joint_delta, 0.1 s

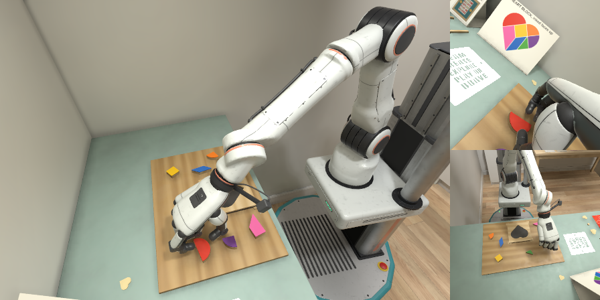R joints -20 12 108 -14 27 4, 641 227 37, -1 0 -100, 97 26 -1, 21, tips 24 37 155, 24 97 156, 9 62 105, -14 57 94, -30 55 85. Torso joints 402. Base. Camera 619 558 649, -11 -74 -66, -98 18 -3

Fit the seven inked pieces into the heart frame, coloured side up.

R500504502501493503501t500500500i500500500m500500500r500501500l500500500 B500500500
